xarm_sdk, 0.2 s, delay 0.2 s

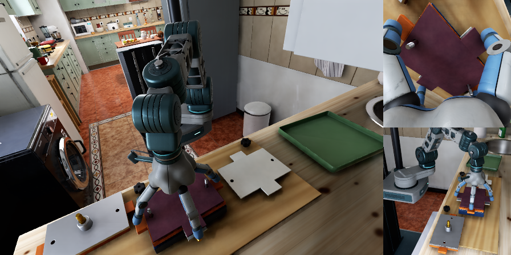R 515 -128 64, 0 0 -100, -1 100 0, 160, tips 0 -112 145, 96 0 154, 0 111 145, -96 0 154. Base. Camera 798 -184 484, -76 31 -58, 45 89 -11
arm.set_servo_cartesian([515.0, -128.4, 64.0, -179.9, 0.0, -179.3])
arm.set_gripper_position(850)
arm.move_thumb(0.0, -112.0, 145.3)
arm.move_index(95.8, 0.0, 154.2)
arm.move_middle(0.0, 111.5, 145.3)
arm.move_ring(-96.5, 0.0, 154.2)
base.move(0.0, 0.0, 0.0)

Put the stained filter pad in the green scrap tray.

arm.set_servo_cartesian([515.2, -128.0, 98.5, -179.9, 0.0, -179.3])
arm.move_thumb(0.0, -111.6, 144.9)
arm.move_index(81.2, 0.0, 159.0)
arm.move_middle(0.0, 111.9, 145.1)
arm.move_ring(-82.3, 0.0, 158.9)
